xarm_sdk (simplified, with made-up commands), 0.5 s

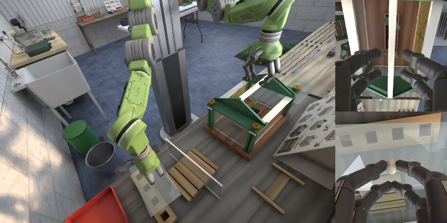R 469 -521 133, 0 4 -100, -99 11 1, 9, tips 18 -12 146, 18 14 146, -18 5 145, -18 -5 145. L 517 -3 282, 0 0 -100, -100 0 0, 30, tips 18 23 146, 18 -23 146, -18 -23 146, -18 23 146. Base. Camera 753 -567 661, -64 36 -68, 61 78 -17
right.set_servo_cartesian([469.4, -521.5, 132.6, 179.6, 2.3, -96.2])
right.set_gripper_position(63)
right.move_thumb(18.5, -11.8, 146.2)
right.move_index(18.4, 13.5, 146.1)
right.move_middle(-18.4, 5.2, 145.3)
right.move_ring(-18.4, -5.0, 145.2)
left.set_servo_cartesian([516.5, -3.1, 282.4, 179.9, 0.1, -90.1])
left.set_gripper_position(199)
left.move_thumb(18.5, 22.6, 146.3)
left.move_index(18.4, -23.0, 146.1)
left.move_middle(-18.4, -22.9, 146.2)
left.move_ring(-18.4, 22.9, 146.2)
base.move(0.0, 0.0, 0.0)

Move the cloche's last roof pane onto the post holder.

right.set_servo_cartesian([450.7, -555.0, 90.4, 180.0, 0.2, -90.7])
right.set_gripper_position(0)
right.move_thumb(18.4, 3.9, 138.7)
right.move_index(18.4, -10.9, 133.7)
right.move_middle(-18.4, -16.0, 133.2)
right.move_ring(-18.4, 15.7, 133.5)
left.set_servo_cartesian([516.5, -2.9, 282.3, 179.8, 0.2, -90.1])
left.set_gripper_position(197)
left.move_index(18.4, -23.1, 146.1)
base.move(0.1, 0.1, 0.0)
